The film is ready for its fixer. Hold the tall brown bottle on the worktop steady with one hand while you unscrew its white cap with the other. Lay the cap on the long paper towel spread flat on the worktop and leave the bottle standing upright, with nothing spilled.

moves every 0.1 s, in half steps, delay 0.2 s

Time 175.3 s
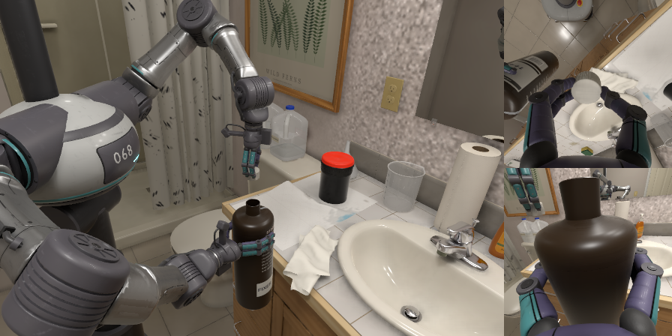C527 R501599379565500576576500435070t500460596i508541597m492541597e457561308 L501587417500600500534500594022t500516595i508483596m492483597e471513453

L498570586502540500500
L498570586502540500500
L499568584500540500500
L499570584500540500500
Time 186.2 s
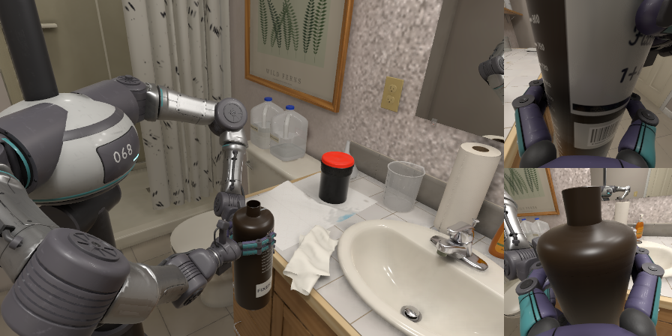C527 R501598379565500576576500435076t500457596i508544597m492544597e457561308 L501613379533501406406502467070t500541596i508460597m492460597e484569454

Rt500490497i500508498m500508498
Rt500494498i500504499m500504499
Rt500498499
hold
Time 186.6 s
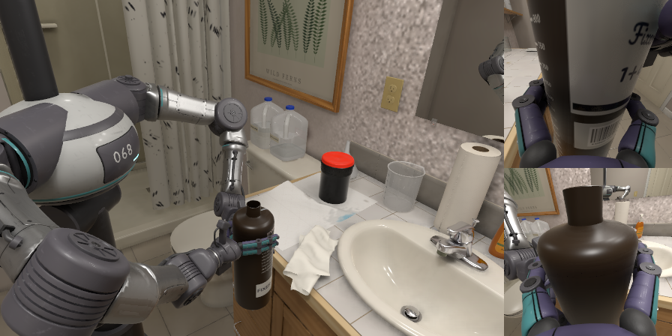C527 R501598379565500576576500435083t500448595i508552595m492551596e457560308 L501613379533501406406502467070t500541596i508460597m492460597e484569454

hold
hold
hold
hold
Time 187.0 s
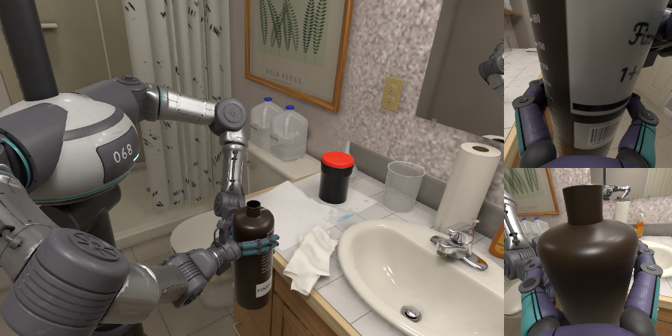C527 R501598379565500576576500435083t500447594i508552595m492552596e457561308 L501613379533501406406502467070t500541596i508460597m492460597e484569454

R493500491t500499499i500501499m500502499
R480498478t500495497i500505497m500505497
R465496463t500494496i500506496m500506496
R454494450t500495497
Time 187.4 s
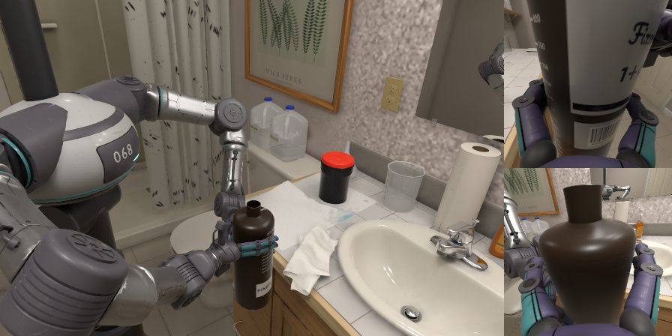C527 R500599377565500576576500435083t500447594i508552595m492552595e457560308 L501613379533501406406502467070t500541596i508460597m492460597e484569454

R447490441m500503498
R443482435
R449478441 L503498508500496500500
R460480456 L510500521500490500500
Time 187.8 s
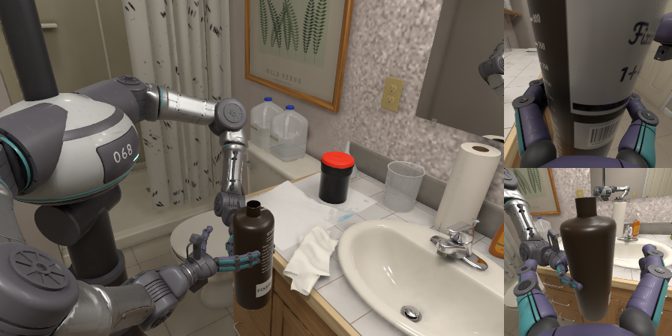C527 R490597366565500576576500435083t500441591i508558592m492557592e449558299 L501613379533501406406502467070t500541596i508460597m492460597e484569454

R474486474 L521504538500482500500
R489494489 L529506553498476500500
L537506563498470500500
L540508572500466500500
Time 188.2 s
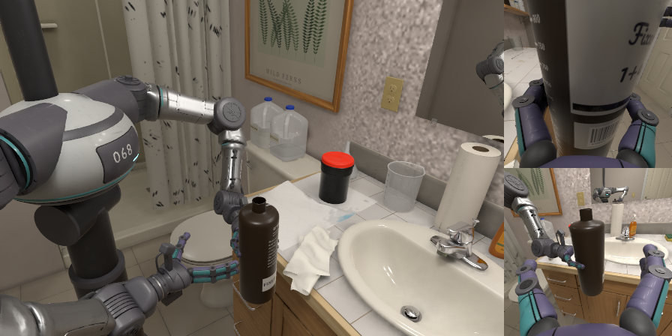C527 R483594358565500576576500435083t500441590i508558591m492558592e438553291 L504614385542501409409502458070t500541596i508460597m492460597e483569457

L537508578500464500500e477506538
L535508581498462500500e475506538
L533506583498464500500e477502534
L531504583500464500500e477500532
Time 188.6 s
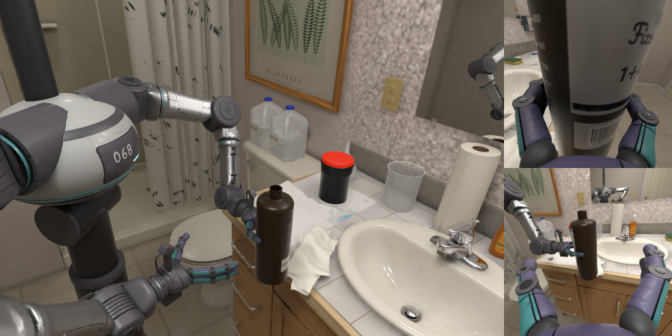C527 R483594358565500576576500435083t500441590i508558591m492558592e438553291 L513616401563501422422501437070t500541596i508460597m492460597e479570464

L525504584500464500500
R498498500 L521502586498466500500
L516502588498466500500
L514502588500466500500
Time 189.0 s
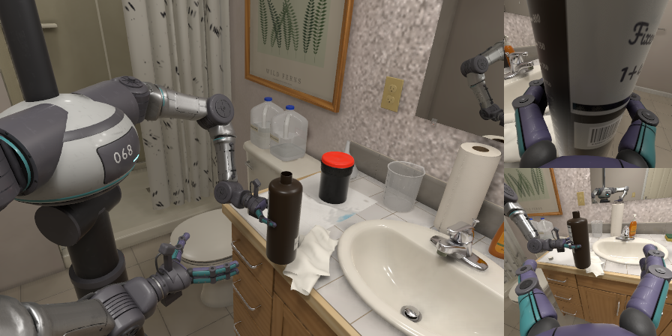C527 R483594358565500576576500435083t500441590i508558591m492558592e438553291 L520618419581500442442501419070t500541596i508460597m492460597e474571471

L512500587500466500500
L508498587500466500500
L504498589500466500500
L500498590498466500500
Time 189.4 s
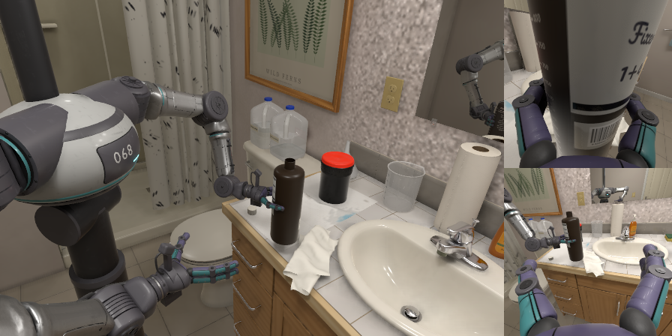C527 R483593358565500576576500435083t500441590i508558591m492558592e438553291 L523619438593500463463500407070t500541596i508460597m492460597e470570476

L499498584498468500500
L499498576500470500500
L499502562500476500500
L498510542500484500500
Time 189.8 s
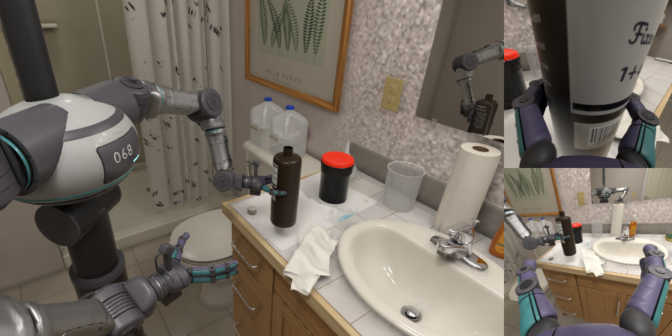C527 R483593358565500576576500435083t500441590i508558591m492558592e438553291 L523619457599500487487500401070t500541596i508460597m492460597e465569480

L500516524500490500500
L499520510
L500522504
L498524500
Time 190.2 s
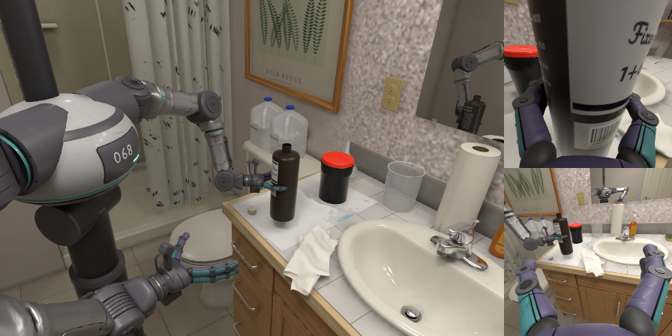C527 R483593358565500576576500435083t500441590i508558591m492558592e438553291 L523622466600500498498500400070t500541596i508460597m492460597e465570480

L498524500
L498524500
L500524498
L500522498
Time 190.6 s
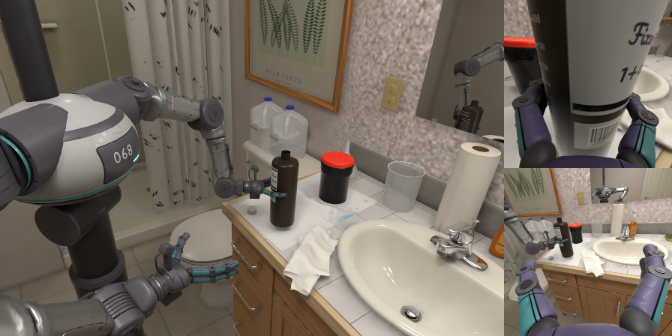C527 R483593358565500576576500435083t500441590i508558591m492558592e438553291 L523628466600500498498500400070t500541596i508460597m492460597e466574477

L498516500
L498506500
hold
hold
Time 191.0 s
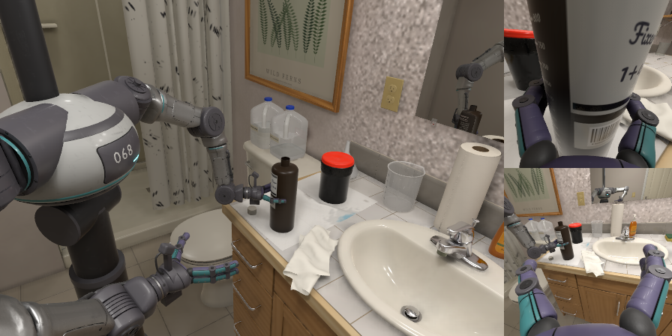C527 R483593358565500576576500435083t500441590i508558591m492558592e438553291 L523633466600500498498500400070t500541596i508460597m492460597e467579473

hold
Lt500478500i500519501m500520501
Lt500499500i500500501m500500501
Lt500501500i500499500m500499500
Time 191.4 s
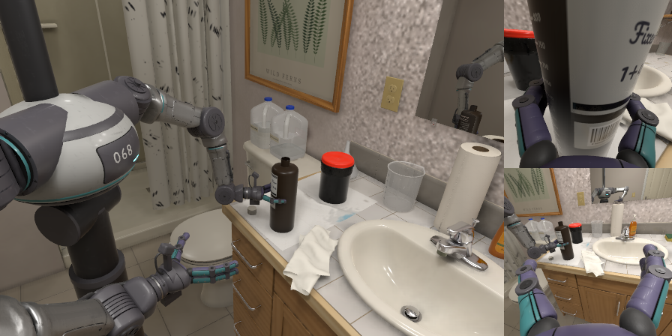C527 R483593358565500576576500435083t500441590i508558591m492558592e438553291 L523633466600500498498500400070t500541596i508460597m492460597e467579473

hold
Lt500500501i500499500m500499500
Lt500500501
Lt500503500i500496500m500496500
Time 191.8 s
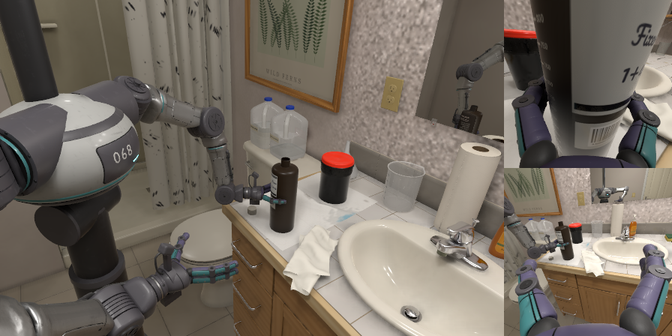C527 R483593358565500576576500435083t500441590i508558591m492558592e438553291 L523633466600500498498500400075t500544596i508458597m492458597e467579473

Lt500507500i500493500m500493500
Lt500510497i500491498m500491498
Lt500506498i500494499m500494499
hold
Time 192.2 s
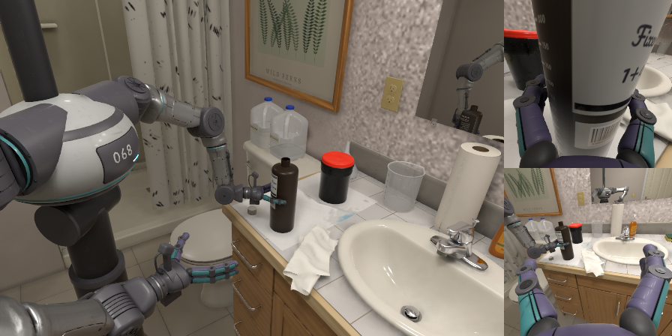C527 R483593358565500576576500435083t500441590i508558591m492558592e438553291 L523633466600500498498500400084t500549596i508452597m492452597e467579473

hold
L488500501t500501499i500498499m500498499
L468500501t500505497i500495497m500495497
L448496501t500506496i500494496m500494496e478496522
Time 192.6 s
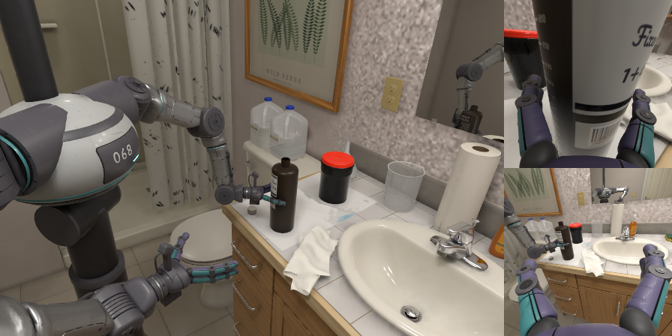C527 R483593358565500576576500435083t500441590i508558591m492558592e438553291 L523633466600500498498500400084t500553594i508448596m492448596e467579473

L430490500
L420478501
L415462503i500499499
L426456501500500498500
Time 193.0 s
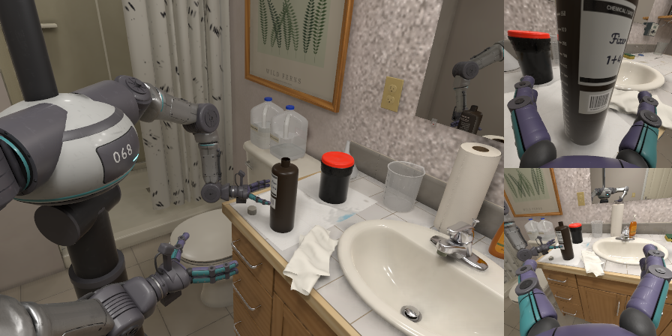C527 R483593358565500576576500435083t500441590i508558591m492558592e438553291 L511631466600500498498500400084t500558591i508442592m492443592e463577477

L444462501
L464476501
hold
hold
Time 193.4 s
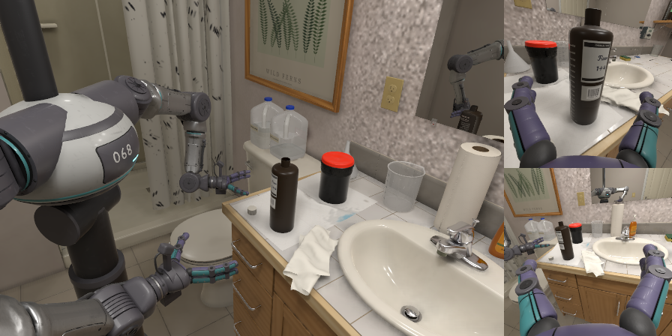C527 R483593358565500576576500435083t500441590i508558591m492558592e438553291 L497623467600500498498500400084t500559590i508442592m492442592e457571484

hold
hold
hold
hold
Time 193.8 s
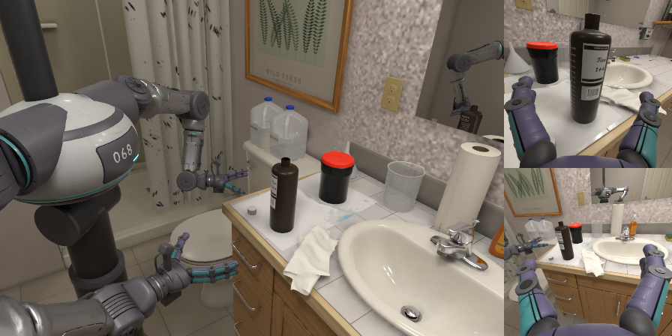C527 R483593358565500576576500435083t500441590i508558591m492558592e438553291 L496623467600500498498500400084t500559590i508442592m492442592e456570485

hold
hold
L500500500
hold
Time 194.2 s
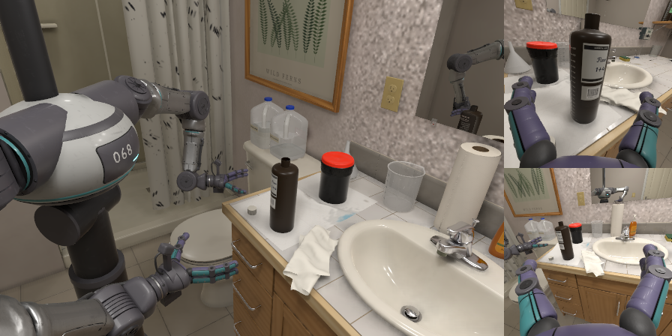C527 R483593358565500576576500435083t500441590i508558591m492558592e438553291 L496623467600500498498500400084t500559590i508442592m492442592e456570485

hold
L500500500
done
